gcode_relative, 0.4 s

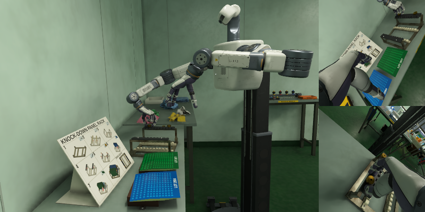R 514 -308 950, 0 -1 -100, -96 28 0, 34, tips 15 22 124, 24 71 125, 7 71 125, -10 40 66, -21 39 60. L 476 294 1174, 0 0 -100, -64 77 0, 96, tips 15 12 123, 21 -106 124, 4 -106 125, -13 -107 122, -28 -104 102. Base. Camera 816 1234 1336, -24 -96 -16, -97 25 -5

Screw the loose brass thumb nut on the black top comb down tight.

T1 G91 G1 X0.3 Y2.4 Z0.0 A0.0 B0.0 C0.0 S25.2
T1 M100 (thumb) 0.0 3.9 0.0
T1 M100 (index) 0.0 -4.2 0.0
T1 M100 (middle) 0.0 -5.0 0.0
